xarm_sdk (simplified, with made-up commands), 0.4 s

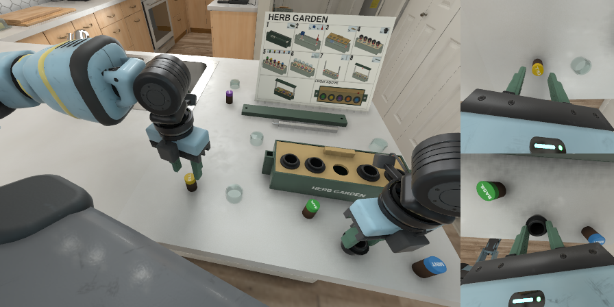R 398 -127 960, 0 2 -100, 52 -85 -2, 35. L 381 245 988, 1 -1 -100, 2 -100 1, 46. Base. Head 26 47. Camera 171 35 1344, 61 30 -73, 43 -90 0
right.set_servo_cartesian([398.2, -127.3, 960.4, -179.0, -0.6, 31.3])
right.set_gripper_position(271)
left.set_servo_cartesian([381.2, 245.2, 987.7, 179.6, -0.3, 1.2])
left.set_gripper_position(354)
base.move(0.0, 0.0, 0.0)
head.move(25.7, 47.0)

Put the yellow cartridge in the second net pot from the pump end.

right.set_servo_cartesian([398.2, -127.3, 969.4, -179.0, -0.6, 31.3])
right.set_gripper_position(193)
base.move(0.0, -0.1, 0.0)
head.move(25.6, 46.9)
